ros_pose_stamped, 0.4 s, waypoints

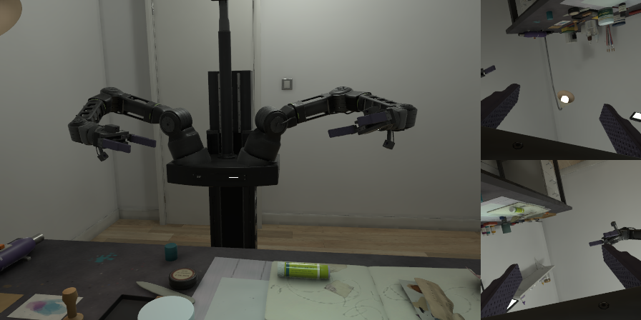R 421 -198 217, 28 95 -15, -96 28 -2, 110. L 420 433 273, 61 -79 -7, 75 55 37, 110. Camera 1437 269 378, -97 -14 -19, -14 99 -2
right_pose: {position: {x: 0.4212, y: -0.1980, z: 0.2173}, orientation: {x: -0.460, y: 0.604, z: 0.385, w: 0.524}}
right_gripper: {position: 0.1100}
left_pose: {position: {x: 0.4200, y: 0.4334, z: 0.2732}, orientation: {x: 0.440, y: 0.584, z: -0.180, w: 0.658}}
left_gripper: {position: 0.1100}

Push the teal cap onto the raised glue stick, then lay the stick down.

right_pose: {position: {x: 0.4277, y: -0.1911, z: 0.2152}, orientation: {x: -0.491, y: 0.596, z: 0.370, w: 0.516}}
right_gripper: {position: 0.0700}
left_pose: {position: {x: 0.4221, y: 0.4392, z: 0.2808}, orientation: {x: 0.452, y: 0.600, z: -0.160, w: 0.640}}
left_gripper: {position: 0.0700}
